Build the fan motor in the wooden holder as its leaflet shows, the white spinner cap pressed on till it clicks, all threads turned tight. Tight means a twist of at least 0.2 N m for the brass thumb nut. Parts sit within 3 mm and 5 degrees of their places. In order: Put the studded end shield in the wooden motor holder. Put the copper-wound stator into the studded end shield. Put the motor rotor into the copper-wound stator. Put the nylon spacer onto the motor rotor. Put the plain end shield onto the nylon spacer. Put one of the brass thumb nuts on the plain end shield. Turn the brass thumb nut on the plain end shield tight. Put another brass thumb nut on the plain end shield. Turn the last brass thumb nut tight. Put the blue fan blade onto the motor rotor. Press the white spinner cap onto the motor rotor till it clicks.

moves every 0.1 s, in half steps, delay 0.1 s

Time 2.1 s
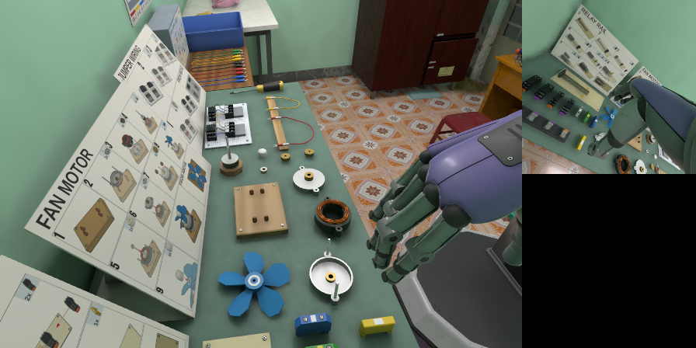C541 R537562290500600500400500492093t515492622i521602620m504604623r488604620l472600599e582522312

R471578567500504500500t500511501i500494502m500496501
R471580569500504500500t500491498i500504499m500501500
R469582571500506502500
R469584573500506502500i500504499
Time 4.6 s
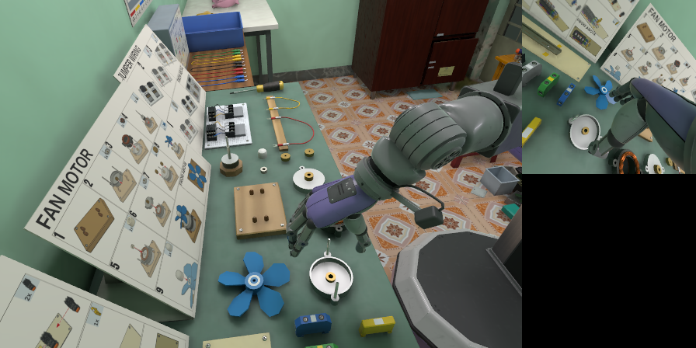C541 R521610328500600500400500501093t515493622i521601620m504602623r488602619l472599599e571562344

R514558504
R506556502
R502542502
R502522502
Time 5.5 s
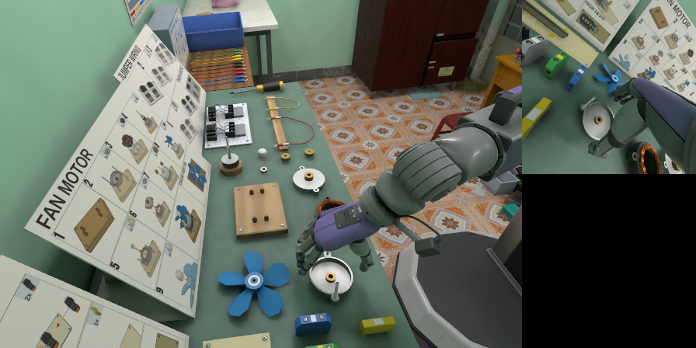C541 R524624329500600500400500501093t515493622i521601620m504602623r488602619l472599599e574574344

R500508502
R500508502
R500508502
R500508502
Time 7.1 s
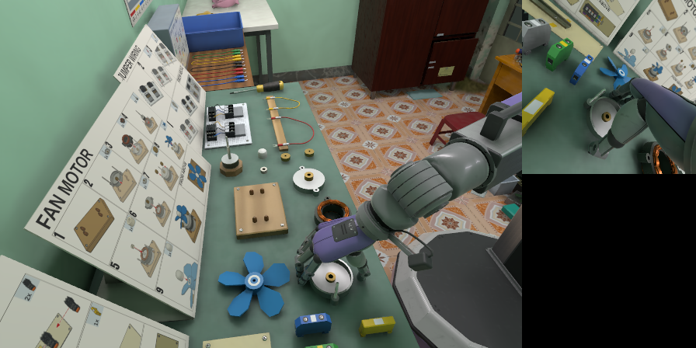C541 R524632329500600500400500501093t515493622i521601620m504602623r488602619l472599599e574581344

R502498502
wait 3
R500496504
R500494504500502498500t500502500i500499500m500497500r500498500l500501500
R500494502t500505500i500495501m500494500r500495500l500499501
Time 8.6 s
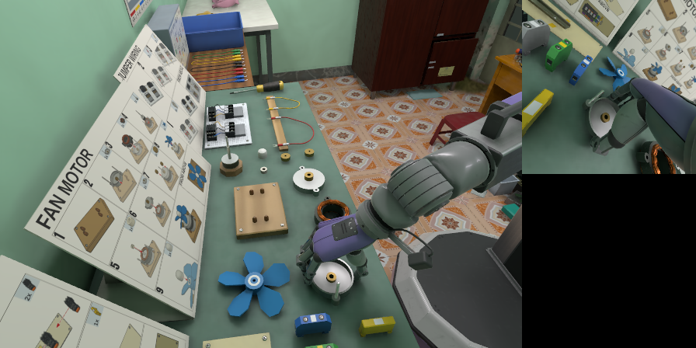C541 R524631329500600500400500501074t515501622i521589623m504590623r488586620l472589604e574580344

Rt502533496
Rt502533495i499479500m500489499r500497500l500498501
hold
Rr500496500
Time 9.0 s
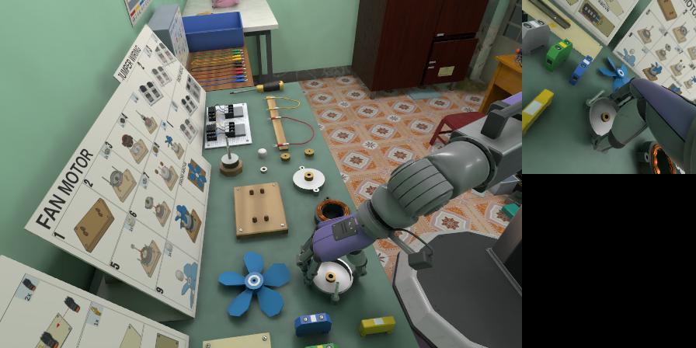C541 R524631329500600500400500501071t515504622i521590623m504590623r488584620l472584606e574580344

hold
hold
R500480502
R500458502
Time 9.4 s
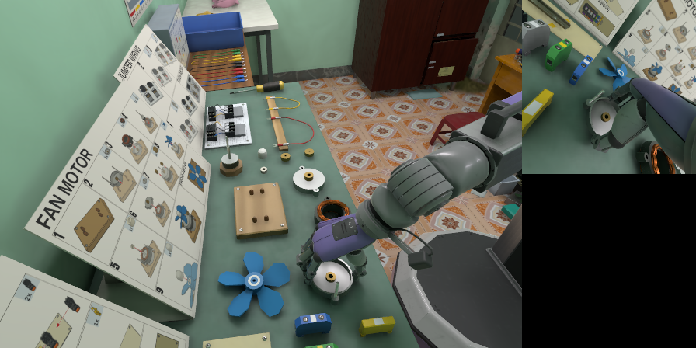C541 R524631329500600500400500501070t515504623i521589623m503590623r487583620l472583606e574580344

R500428504
R494412512
R473426541500498500500
R449460571500496500500
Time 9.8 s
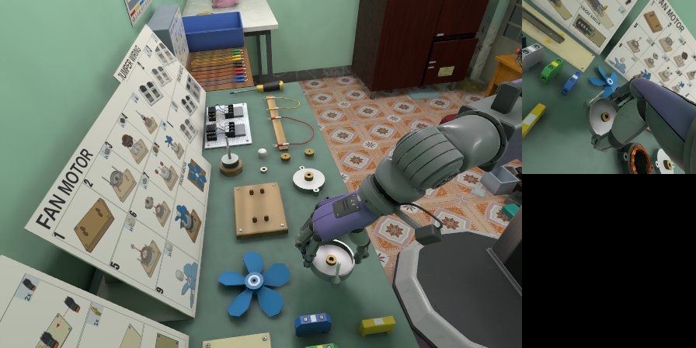C541 R523616330500600500400500501070t515504623i521589623m503590623r487583620l472583606e573570345

R436484587500494500500
R434494593
R434498593500496500500
R434498593500494502500
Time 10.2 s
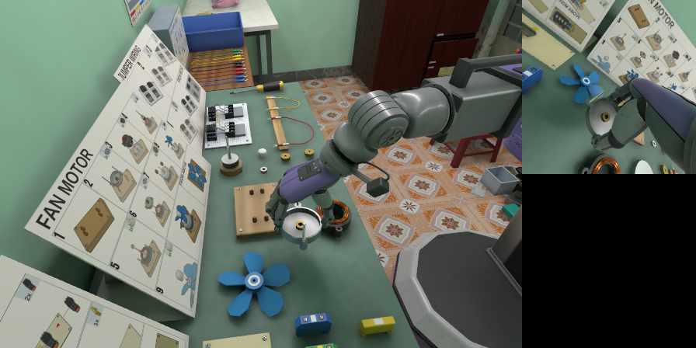C541 R510613348501600500400501498070t515504623i521589623m503590623r487583620l472583606e562565358

R432498593500494502500
R434500591500496502500
R442512583500496500500
R453526569
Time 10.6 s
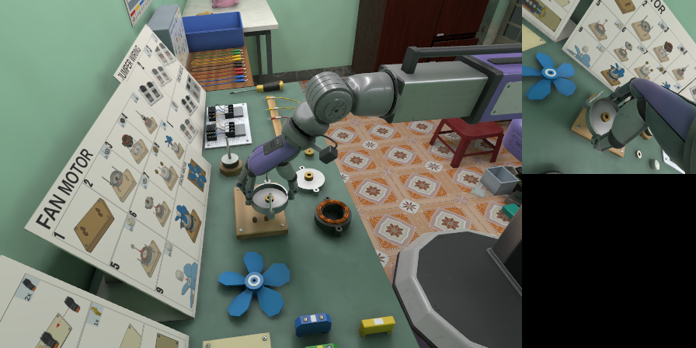C541 R495614366500600500400500494070t515504623i521589623m503590623r487583620l472583606e549566375

R473536543
R490536518502500502500
R502522502
hold
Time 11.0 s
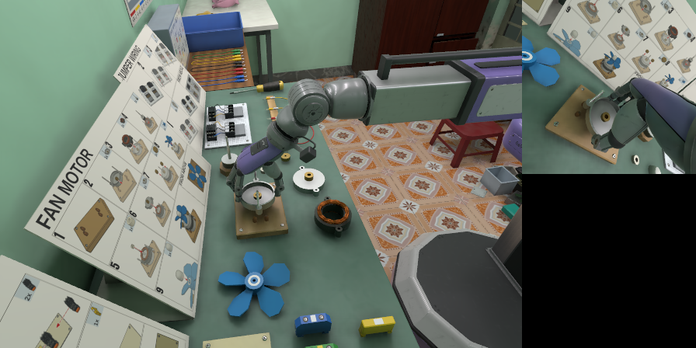C541 R490621374501600501400501492070t515504623i521589623m503590623r487583620l472583606e542571383

Rt500532495m501489499r501496500
hold
hold
R502498500500498500500
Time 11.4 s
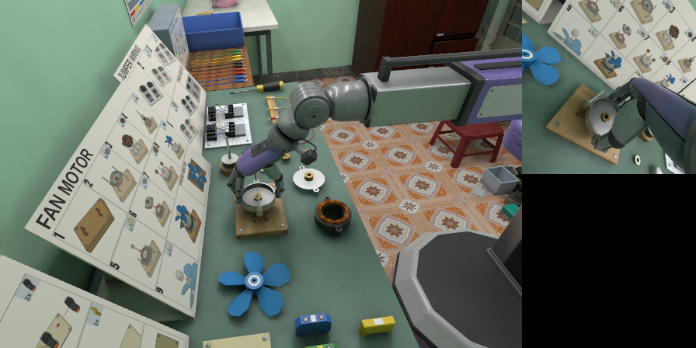C541 R490622374500600501400500493070t515504623i521589623m504590623r488583620l472583606e543572382

R502500498500496500500
R502502498498496500500
hold
R500502502500498500500
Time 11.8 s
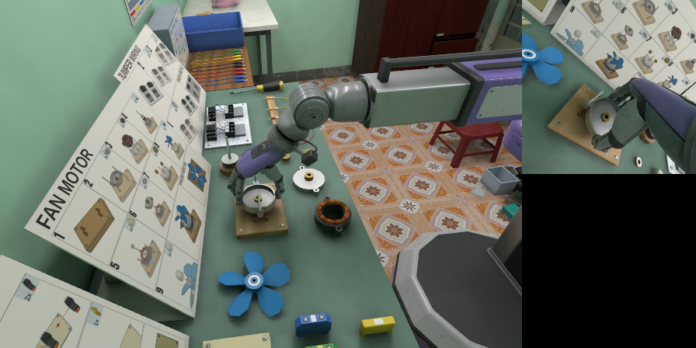C541 R490622373500600500400500490070t515504623i521589623m504590623r488583620l472583606e543573382

R500504502
R502508502
R502508502
R502506502
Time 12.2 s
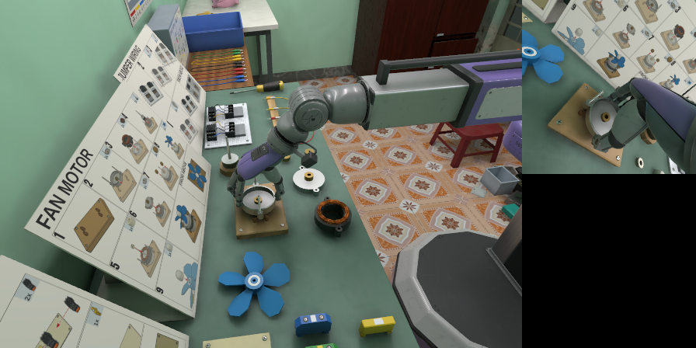C541 R490624373500600501401501490070t515504623i521589623m504590623r488583620l472583606e542574383

R502506500
R502506500
R502506502
R502506502
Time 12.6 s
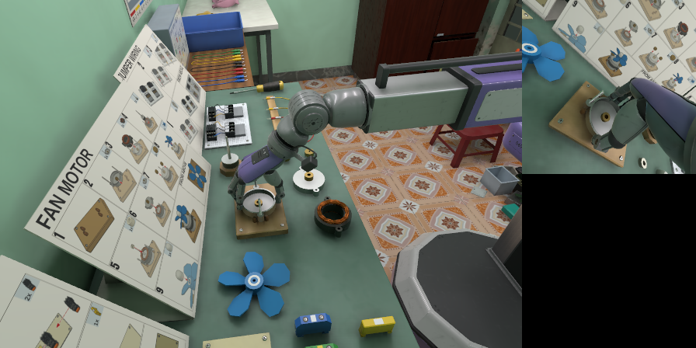C541 R490626373500600501401500490070t515504623i521589623m504590623r488583620l472583606e543576383

R502508502
hold
R502496502
hold
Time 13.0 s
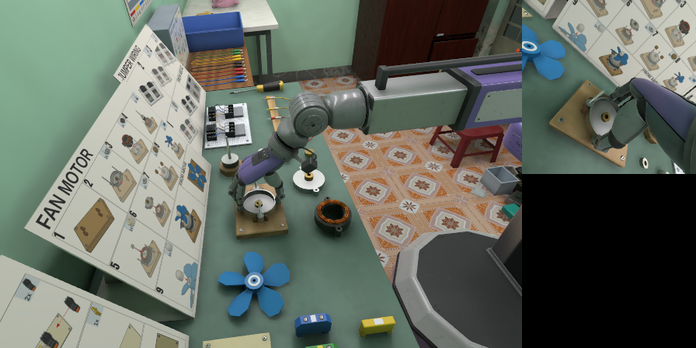C541 R490627373501600501401501490070t514504623i521589623m504590623r488583620l472583606e542576383

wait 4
Rt501521498i499487501m501493500r500498500
R500498500t500505500i500497500m500498500r500499500
Rt500499500i500501500m500501500r500501500
Rl500501500
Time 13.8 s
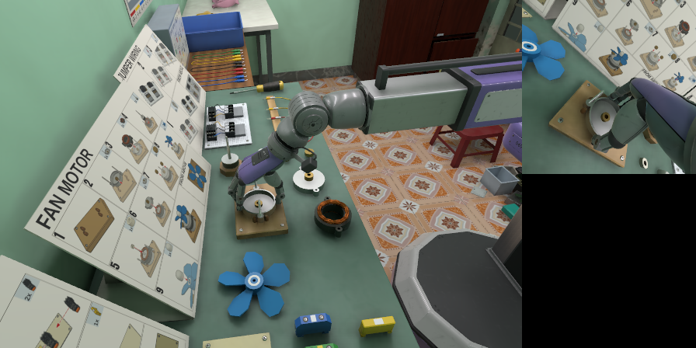C541 R490627373500600501401501490072t515503623i521590622m504590623r488583620l472583606e543576383

R502498502t500499500i500501500m500501500r500501500l500502500
Rm500501500r500502500
Rt500497500i500503500m500504500r500504500l500504499
Rt500494499i500506499m500507500r500510500l500508497
Rt500493499i500508498m500508500r500510500l500511496
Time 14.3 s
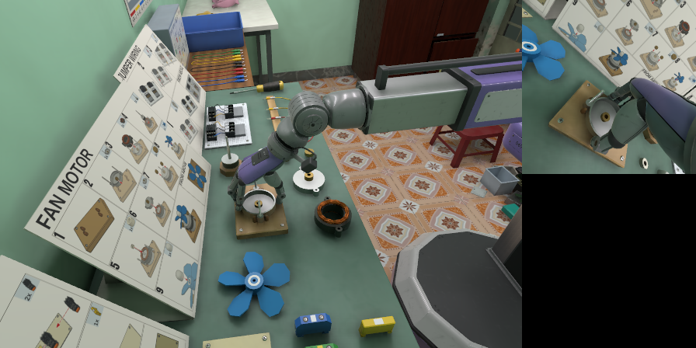C541 R490627373500600501401501490077t515501623i522593622m504592623r488586620l472585606e542576383

Rt500496500i500504499r500510500l500510496
R502494502t500499500m500501500
R502480502t500501500
R502460500
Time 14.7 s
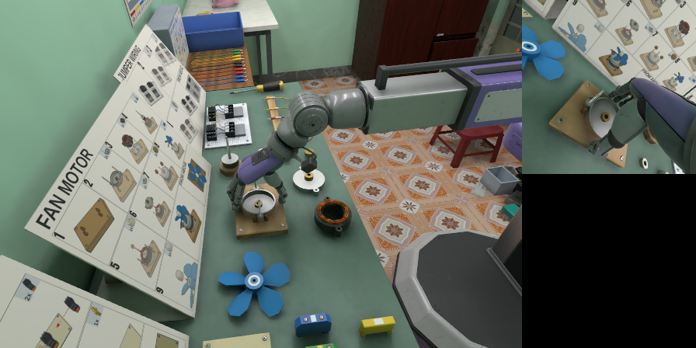C541 R490626373500600501401500490090t515495622i522599621m504600623r487598620l472596601e543576383

R502434500
R502420502
R500412502498500502500
R500418502
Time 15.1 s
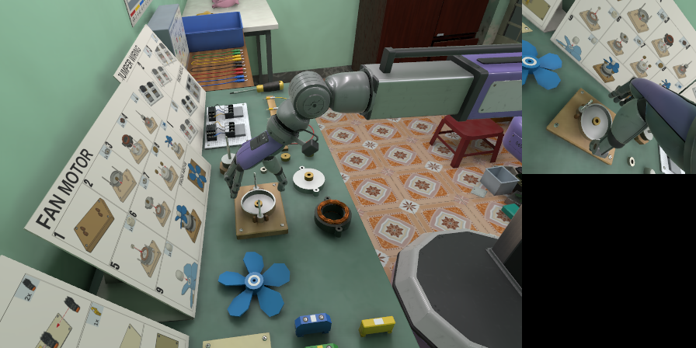C541 R491615373500600501401500490088t515496622i522598621m504599623r487599620l472597601e543566383

R502436502
R502460502
R502480500
hold
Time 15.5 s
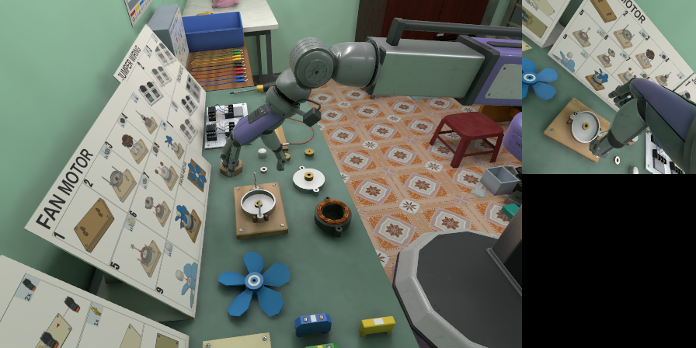C541 R490602373499600500401499490088t515496622i522598621m504599623r487599620l472597601e543556383

hold
hold
B498500500
B492500500
R502498502 B485500500
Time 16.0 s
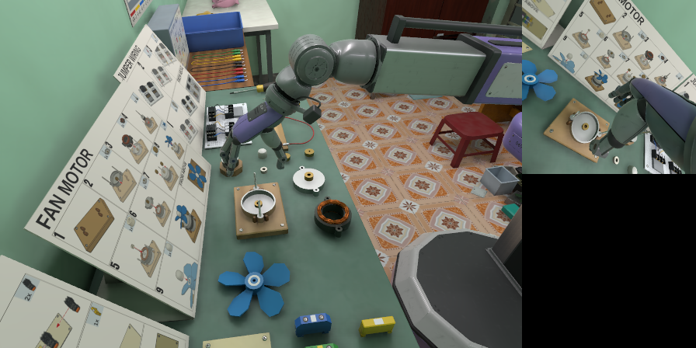C541 R491601373500600500401500490088t515496622i522598621m504599623r487599620l472597601e543555383

B485500500
hold
hold
hold
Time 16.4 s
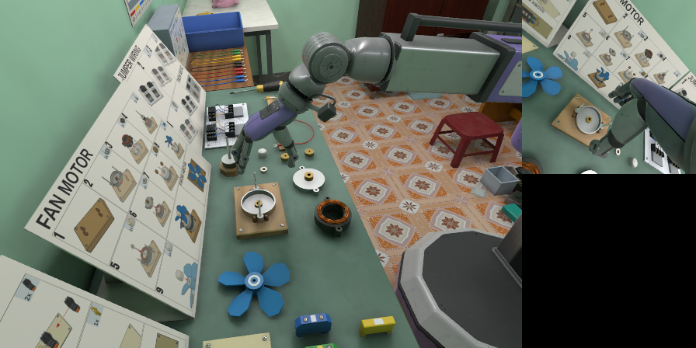C541 R496601374499600500401499490088t515496622i522598621m504599623r487599620l472597601e548555383

hold
hold
R516500498
R534504491
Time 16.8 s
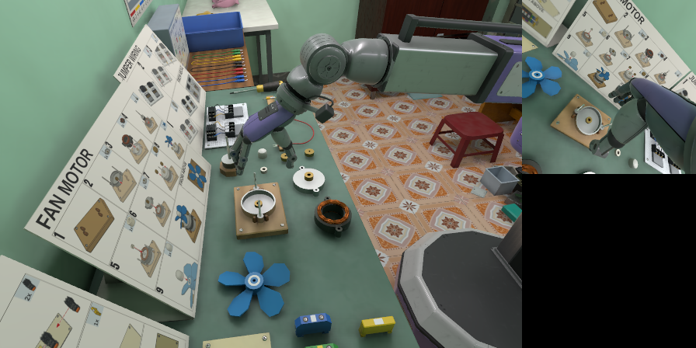C541 R495601374500600500401500490088t515496622i522598621m504599623r487599620l472597601e548555383

R558510485
R576514481
R588518478
R592522474
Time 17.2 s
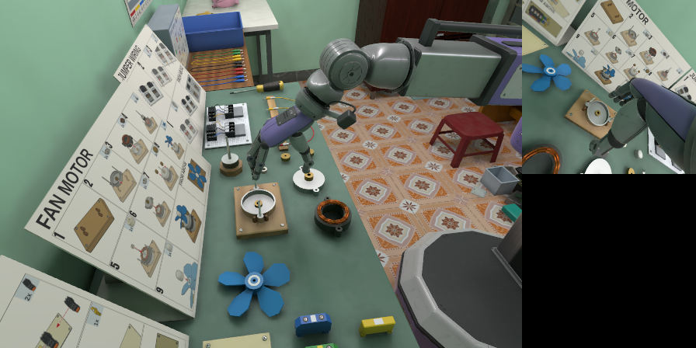C541 R506603371499600500401499490088t515496622i522598621m504599623r487599620l472597601e558557381

R592528474
R588536476
R570548483500498498500
R550558487
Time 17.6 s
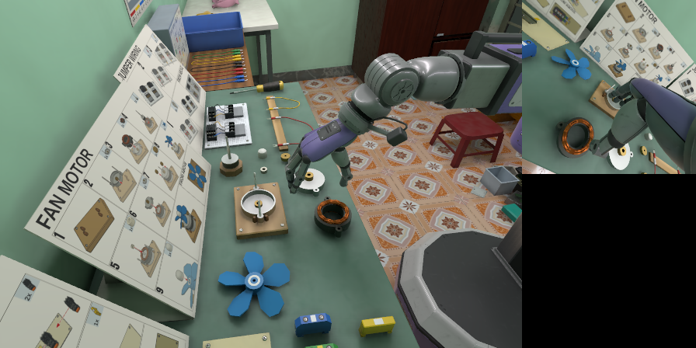C541 R524609365499600500401499490088t515496622i522598621m504599623r487599620l472597601e576563377

R524552494
R510538500
R502518502
hold
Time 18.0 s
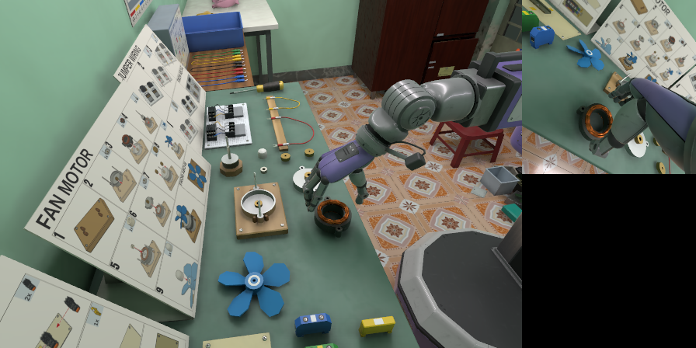C541 R531620363500600500401500489088t515496622i522598621m504599623r487599620l472597601e583571376

R500498502
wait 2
R500500502
R500504504500502500500
R500506504
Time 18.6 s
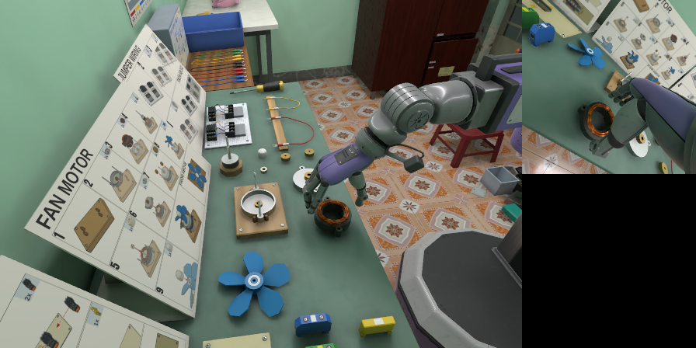C541 R531621363500600500401500489088t515496622i522598621m504599623r487599620l472597601e582572376

R500508504
R500508502
R502510502
R502510500
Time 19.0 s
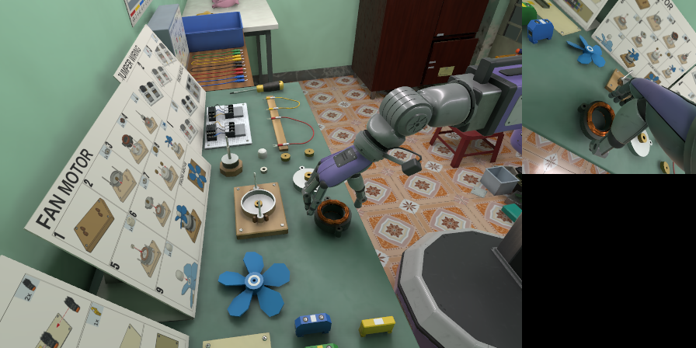C541 R530623364500600500401500490088t515496622i522598621m504599623r487599620l472597601e582574376

R502510502
R500508502
R500508502
R500508500
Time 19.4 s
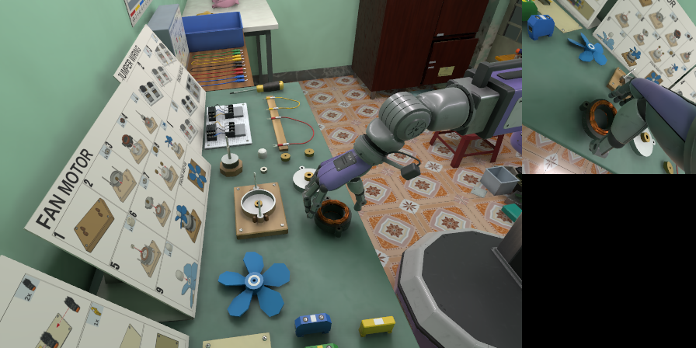C541 R531625364500600500401500490088t515496622i522598621m504599623r487599620l472597601e582575376

R502510502
R502510502
R502510502
R500506502
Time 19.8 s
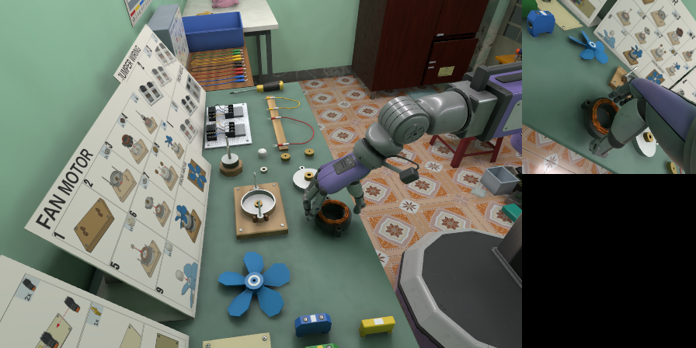C541 R531627364500600500401500490088t515496622i522598621m504599623r487599620l472597601e582577376

R500502502
hold
Rt500501500i499498501l500499501
Rt500505500i499495501m500496499r500496500l500496502
Rt500508500i500492502m500493500r500493500l500493503
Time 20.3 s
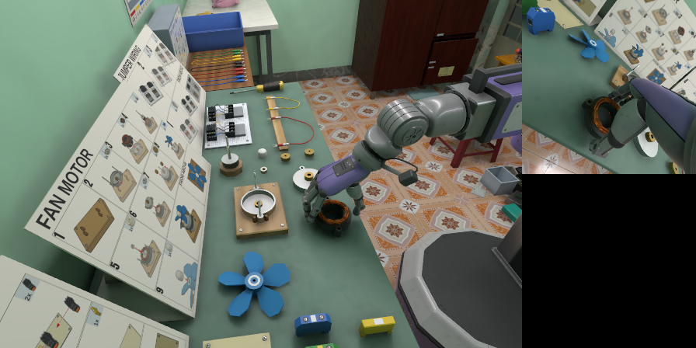C541 R530628364500600500401500490087t515496622i521598621m504599623r487599620l472597601e582578376

Rt500511500i500490502m500490500r500490499l500492503
Rt500511500i500491501m500489500r500490499l500492503
Rt500503501i500494501m500502500r500495500l500497501
Rt501514500i500489501m500501500
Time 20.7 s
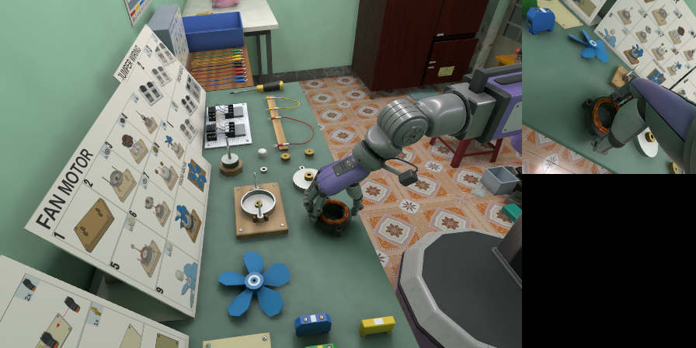C541 R530628364500600500401500490073t515503622i521591622m504590623r488587619l472588605e582578376

Rt501527498i499483501m500497500
Rt502530497i499481501m500494500
Rt502532495i499478500m500491499
Rt502532495i499476500m501491499r500496500l500496501
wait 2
